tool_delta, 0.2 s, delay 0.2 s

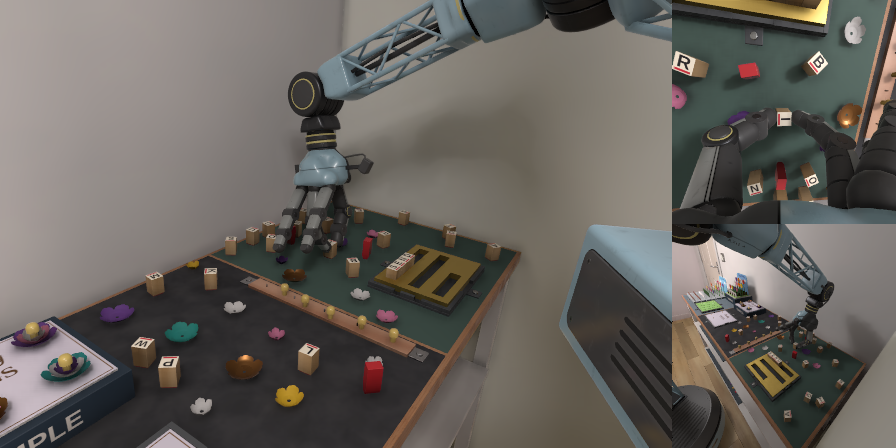R 13 355 802, 16 96 -23, -53 -12 -84, 18, tips 0 -21 176, 30 125 157, 0 20 178, -30 124 157. Base. Camera 394, 2 37 93, 100 -6 0

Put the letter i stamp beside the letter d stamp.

R500500500500500500482t500520491i500491508m500469485r500490508 B500500500
